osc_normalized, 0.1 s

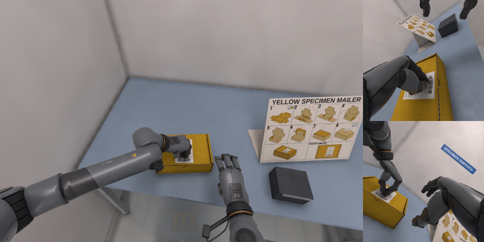R 366 -130 966, 65 0 -76, 76 1 65, 73, tips 17 2 124, 28 91 125, 6 91 125, -17 91 121. L 479 -9 873, 7 -13 -99, -43 89 -15, 0, tips 16 -44 122, 24 -52 125, 6 -51 124, -13 -52 121. Base. Head 0 50. Camera 125 0 1519, 64 0 -76, 0 -100 0

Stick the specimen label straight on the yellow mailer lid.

[0.000, 0.000, 0.000, 0.000, 0.000, 0.000, -0.52, 0.000, 0.000, 0.000, 0.000, 0.000, 0.000, 0.000, 0.000, 0.000, 0.000, 0.000, 0.000, 0.069, 0.003, 0.002, 0.000, 0.000, 0.000, 1.00, 0.000, 0.000, 0.000, 0.000, 0.000, 0.000, 0.000, 0.000, 0.000, 0.000, 0.000, 0.000, 0.000, 0.000, 0.000, 0.000, 0.000]
